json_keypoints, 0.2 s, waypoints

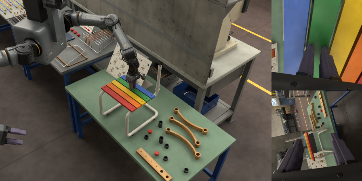R 283 -648 437, 75 50 -43, -29 -34 -90, 56. L 599 105 294, 0 0 -100, -42 -91 0, 16. Base. Camera 1133 -1313 1593, -25 71 -66, 93 36 3
{"right": {"points": [193.0, -708.0, 488.9, 294.2, -635.2, 471.7, 272.5, -661.0, 403.3]}, "left": {"points": [599.8, 105.0, 413.5, 592.0, 88.9, 293.5, 606.8, 121.4, 293.5]}, "base": [0.0, 0.0, 0.000]}

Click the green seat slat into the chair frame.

{"right": {"points": [192.9, -708.1, 489.0, 294.1, -635.2, 471.8, 272.4, -661.1, 403.4]}, "left": {"points": [599.8, 105.0, 405.5, 592.0, 88.9, 285.5, 606.8, 121.4, 285.5]}, "base": [-0.1, 0.0, 0.000]}
